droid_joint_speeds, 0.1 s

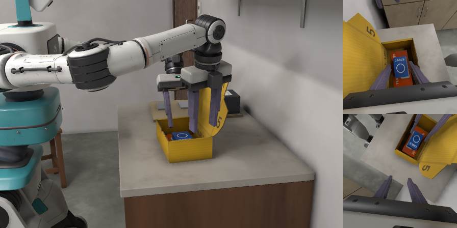R joints 97 43 -85 69 -79 97 -86, 557 -278 996, -1 18 -98, 91 40 6, 55. L joints 78 16 -73 76 -90 73 -30, 535 -59 926, 3 -50 -86, -100 -7 0, 65. Torso joints 337. Base. Camera 342 -1226 1337, 13 94 -31, 99 -14 -2

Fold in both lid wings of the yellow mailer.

[0.06, -0.26, -0.06, -0.30, -0.06, 0.07, 0.22, 0.57, 0.10, 0.43, 0.18, 0.24, 0.26, 0.28, -0.10, 0.53, 0.000, 0.000, 0.000, 0.00]
